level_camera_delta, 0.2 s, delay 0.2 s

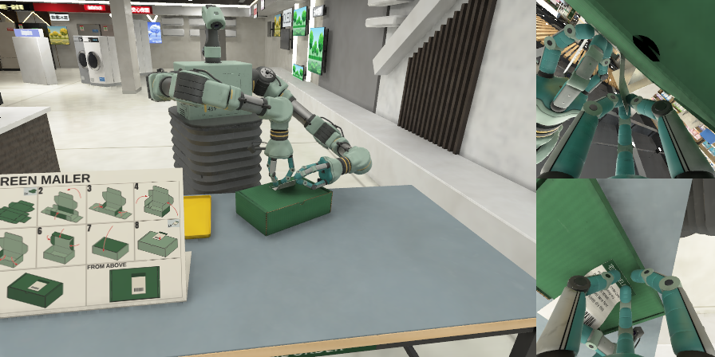R 41 457 1073, 0 100 0, 42 0 91, 19, tips 0 -17 146, 15 9 146, -15 9 146. L 108 423 1013, -91 12 -40, 23 94 -25, 0, tips 0 8 147, 6 -3 147, -6 -5 147. Base. Camera 553, 1 39 92, 100 -2 0

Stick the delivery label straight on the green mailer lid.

R499504501501500500502t500499501i500500500m498501501 L501492499500500500514t500509499i508495499m492496499 B500500500
